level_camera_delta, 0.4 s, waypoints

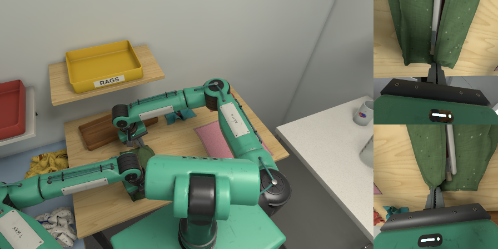R -198 878 670, 22 97 10, -89 24 -38, 3. L -136 885 449, 23 97 9, 89 -24 38, 2. Base. Camera 921, 0 74 67, 100 -1 0

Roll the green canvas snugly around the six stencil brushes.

R492497497502500495502 L494497496502500496502 B500500500
